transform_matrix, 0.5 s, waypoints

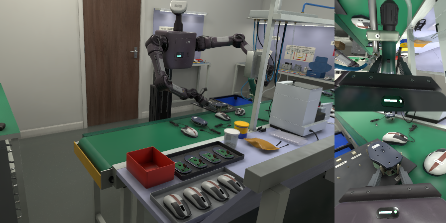R 308 218 28, 54 68 -49, 79 -62 1, 49. L 597 284 236, 8 -80 -59, 100 6 6, 45. Base. Camera 1664 -1309 642, -75 58 -32, 60 80 6
right matrix: 0.297 0.788 0.539 0.308 0.395 -0.616 0.682 0.218 0.869 0.011 -0.494 0.028; gripper: 0.049
left matrix: 0.011 0.997 0.083 0.597 0.591 0.061 -0.805 0.284 -0.807 0.057 -0.588 0.236; gripper: 0.045
base: 0.000 0.000 0.000

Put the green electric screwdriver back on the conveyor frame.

right matrix: 0.310 0.786 0.535 0.308 0.389 -0.618 0.683 0.218 0.868 -0.004 -0.497 0.027; gripper: 0.040
left matrix: -0.012 0.999 0.038 0.597 0.858 0.030 -0.513 0.242 -0.513 0.027 -0.858 0.179; gripper: 0.042
